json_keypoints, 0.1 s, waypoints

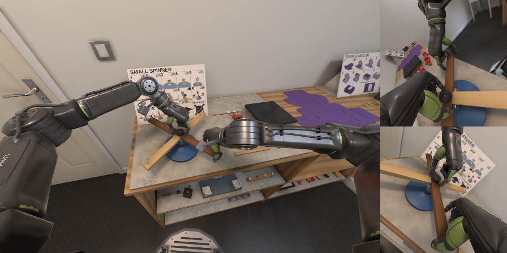R 412 -59 99, 0 0 -100, 92 38 1, 50, tips 15 2 125, 15 91 126, 6 44 74, -10 40 66, -21 39 60. L 486 70 121, 0 0 -100, 6 100 0, 26, tips 15 -18 124, 14 -76 126, 7 -43 68, -10 -42 60, -22 -40 54. Base. Head 3 44. Camera 106 5 518, 72 4 -69, 5 -100 0
{"right": {"points": [411.3, -59.4, 219.5, 379.3, -72.2, 99.3, 444.1, -45.4, 99.6], "thumb": [15.2, 2.4, 124.7], "index": [15.1, 91.4, 125.6], "middle": [6.2, 43.6, 74.4], "ring": [-9.8, 40.4, 66.3], "little": [-21.5, 38.8, 60.2]}, "left": {"points": [486.5, 69.9, 241.4, 487.7, 93.2, 121.5, 484.8, 46.9, 121.4], "thumb": [14.6, -18.0, 124.2], "index": [14.5, -76.0, 125.6], "middle": [6.9, -43.0, 68.0], "ring": [-10.0, -41.9, 60.0], "little": [-21.6, -40.0, 53.8]}, "base": [0.0, 0.0, 0.000], "head": [0.053, 0.760]}

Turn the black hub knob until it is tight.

{"right": {"points": [412.2, -59.8, 219.9, 379.4, -72.6, 100.0, 444.1, -46.2, 99.8], "thumb": [15.2, 1.9, 123.9], "index": [15.3, 91.5, 125.0], "middle": [6.2, 43.6, 74.9], "ring": [-9.8, 40.4, 66.4], "little": [-21.3, 38.8, 60.2]}, "left": {"points": [485.6, 68.9, 242.4, 474.5, 89.4, 122.4, 495.9, 48.0, 122.4], "thumb": [14.7, -17.8, 124.2], "index": [14.5, -75.6, 125.6], "middle": [6.3, -43.6, 73.7], "ring": [-10.0, -40.6, 64.2], "little": [-20.9, -38.0, 57.8]}, "base": [-0.1, -0.8, 0.001], "head": [0.066, 0.760]}
